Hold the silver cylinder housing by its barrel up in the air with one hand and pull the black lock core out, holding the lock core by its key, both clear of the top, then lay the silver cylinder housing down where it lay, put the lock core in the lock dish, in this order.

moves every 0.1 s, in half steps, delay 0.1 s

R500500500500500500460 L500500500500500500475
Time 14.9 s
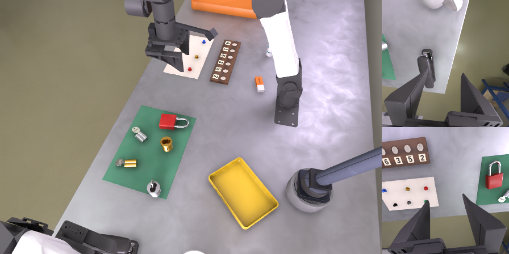C557 R487639400504600499476500403075 L452641256503600499476500403075

R500500500500498500460 L505500505500504500500
R498498498498494502460 L512502512498510502500
R497496493493488505472 L526502526496524501500
R496494489491480507500 L544502543493538503500
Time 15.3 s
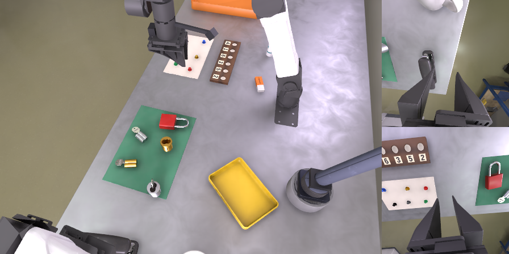C557 R487639399503600498478499402022 L453641257503600498472499404050

R494492485486470510500 L558500557493550505500
R491488480484462514500 L567502565491558505500
R491486476481458515500 L569502567489562504500
R489488476481456517500 L567504563487562504500
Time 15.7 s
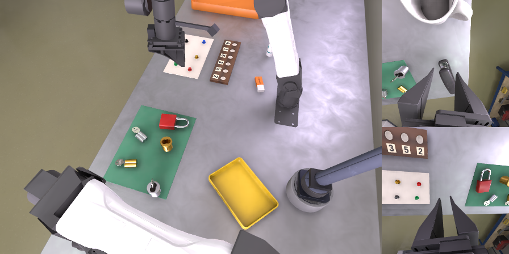C557 R485638397498599489499489401021 L464642268499600493442494419050

R492488474481456517500 L562504558487562504500
R490488474481456517500 L556504555487562504500
R490488472481456517500 L550504554487562504500
R490490472481456519500 L548504554488562502500
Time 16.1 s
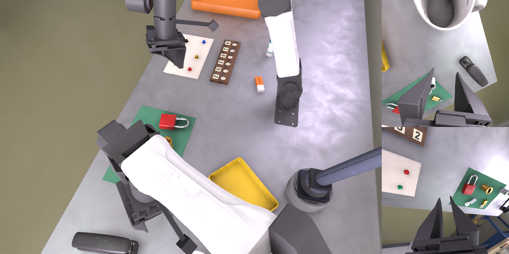C557 R484636392493597475528478407021 L475643280492599487414487450050

R490488472483458522500 L543506551488562502500
R492490472483458522500 L537508548485562504500
R490492472483458522500 L532510545483562504500
R490494472481458521500 L528510543483562504500
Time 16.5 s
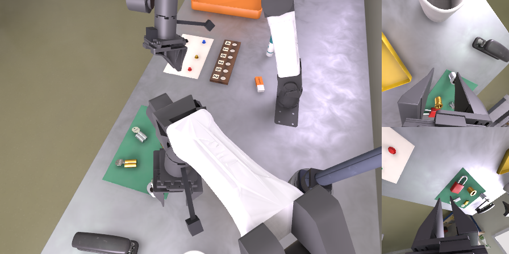C557 R482635387490592462556473421021 L483644290484597485402482489050

R490494472480458523500 L522510540483562504500
R492494471482458526500 L516508539485562504500
R495496469482460526500 L513510534483562504500
R494496471482462528500 L508512529481564505500
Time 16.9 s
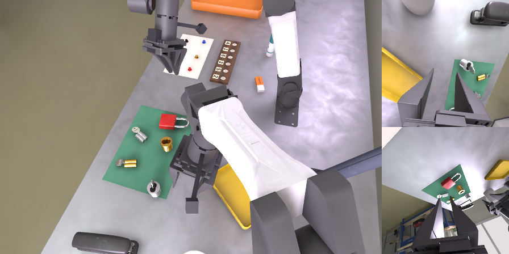C557 R480634382488585448578476443021 L487645297475595484407481531050

R493496469481462530500 L504512527481562505500
R493498467481462532500 L500514524481562505500
R493498469483464532500 L495514521479560505500
R491500468483466534500 L489514519479560507500
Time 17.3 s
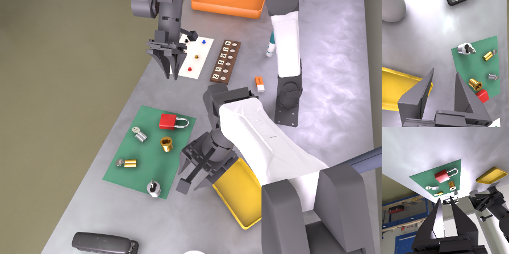C557 R479634377488575435593486467021 L487647302465593486428483568050

R490500472482468536500 L483512516478562509500
R493500469484470536500 L480512513478562509500
R494500473485472534500 L476508511481558507500
R495500479487478530500 L476504511483552507500
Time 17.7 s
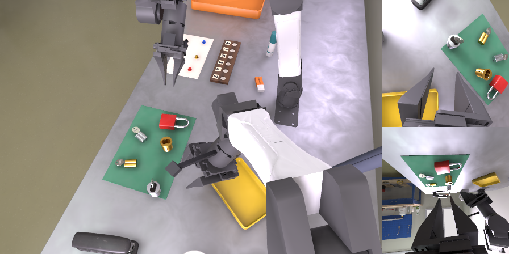C557 R477635371487565425599505487021 L484650305456589489461493592050

R495498481490482525500 L482504509487544508500
R496498489493490519500 L487502504491532507500
R497496491494494511500 L490500500493518503500
R501496496497496506500 L494498499
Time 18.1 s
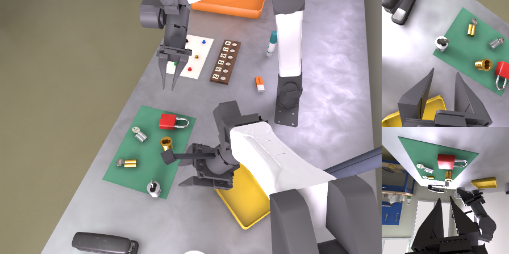C557 R476635369486559420598519497021 L481651307450587494487499599050

R500496498
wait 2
L494500497
L489504494
L477512488500498500500
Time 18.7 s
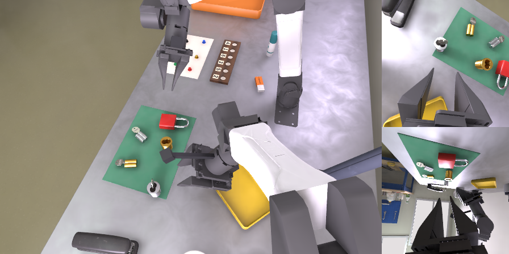C557 R476635368487558420598520498021 L481651307451587494489501599050

L466520483498498500500
L459528480498498500500
L455536477498498498500
L457540479496498497500
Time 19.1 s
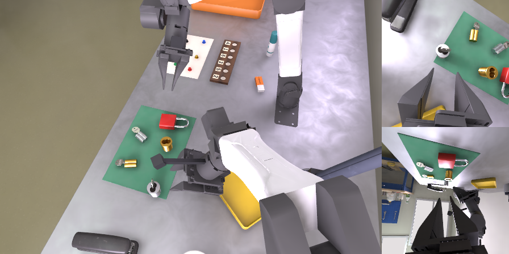C557 R476635368487558420598520498021 L475654305451587493487501599050

L460538484
L467534489
L473528492
L481522495
